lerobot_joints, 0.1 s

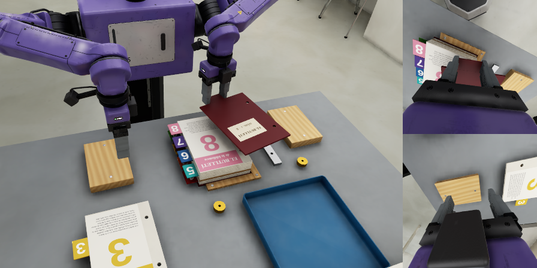R joints 128 39 64 106 -31 -100 -1, 466 -136 135, 0 0 -100, 100 -1 0, 83. L joints 156 47 43 136 -30 -83 101, 335 163 111, 0 -1 -100, -22 97 -1, 49. Torso joints 615. Base. Camera 1090 -183 726, -68 28 -68, 33 94 6
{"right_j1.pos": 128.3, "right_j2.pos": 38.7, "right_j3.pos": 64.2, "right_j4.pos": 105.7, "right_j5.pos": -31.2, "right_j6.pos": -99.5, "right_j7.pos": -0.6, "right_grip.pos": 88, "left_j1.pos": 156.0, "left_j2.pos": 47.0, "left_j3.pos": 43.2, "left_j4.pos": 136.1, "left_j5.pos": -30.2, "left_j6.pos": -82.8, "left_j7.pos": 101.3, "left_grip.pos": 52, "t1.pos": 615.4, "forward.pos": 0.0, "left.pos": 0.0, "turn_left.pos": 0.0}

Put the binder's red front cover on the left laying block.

{"right_j1.pos": 128.7, "right_j2.pos": 33.4, "right_j3.pos": 65.7, "right_j4.pos": 108.4, "right_j5.pos": -30.9, "right_j6.pos": -95.8, "right_j7.pos": 4.7, "right_grip.pos": 79, "left_j1.pos": 158.3, "left_j2.pos": 64.2, "left_j3.pos": 35.8, "left_j4.pos": 138.0, "left_j5.pos": -36.4, "left_j6.pos": -96.1, "left_j7.pos": 116.1, "left_grip.pos": 42, "t1.pos": 615.6, "forward.pos": 0.0, "left.pos": 0.0, "turn_left.pos": 0.0}
